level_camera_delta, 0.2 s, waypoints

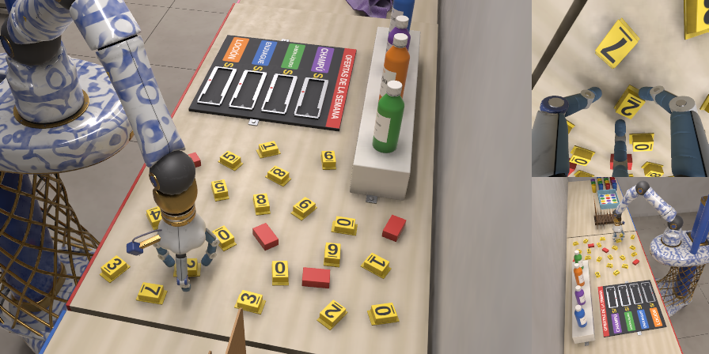R -153 919 732, 0 100 1, -3 -1 100, 61, tips 0 -39 146, 33 19 146, -33 19 147. Base. Camera 945, 0 68 73, 100 0 0

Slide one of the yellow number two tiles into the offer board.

R500500500500500500497t500500500i496498500m504498500 B500500500
